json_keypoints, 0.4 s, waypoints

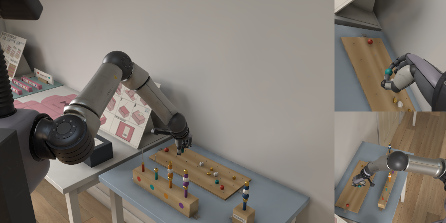R 519 -383 64, 0 0 -100, 97 -23 0, 8, tips 14 23 90, 15 51 92, 6 37 59, -8 34 53. Base. Camera -625 -527 764, 90 16 -41, 17 -99 -1
{"arm": {"points": [519.3, -382.6, 184.2, 505.3, -379.5, 64.3, 532.8, -385.9, 64.2], "thumb": [14.2, 22.9, 90.3], "index": [14.9, 50.8, 91.9], "middle": [5.8, 36.6, 59.2], "ring": [-8.1, 33.8, 52.8]}, "base": [0.0, 0.0, 0.000]}

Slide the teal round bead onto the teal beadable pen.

{"arm": {"points": [376.8, -322.8, 277.4, 363.1, -319.6, 157.5, 389.2, -325.7, 157.3], "thumb": [14.2, 23.4, 89.9], "index": [14.8, 49.4, 91.4], "middle": [5.8, 36.6, 59.1], "ring": [-8.1, 33.7, 53.3]}}
